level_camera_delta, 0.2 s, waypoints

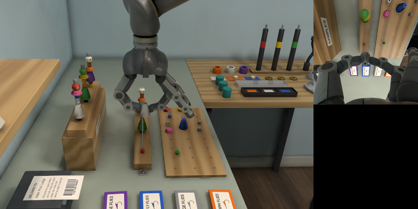R -21 385 719, 1 100 0, 100 -1 5, 17, tips 0 -22 158, 30 116 164, 0 18 160, -30 116 164. Camera 538, 1 45 89, 100 -2 0

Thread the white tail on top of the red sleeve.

R494502499500500501497t500501499i500500500m500498499r500500499
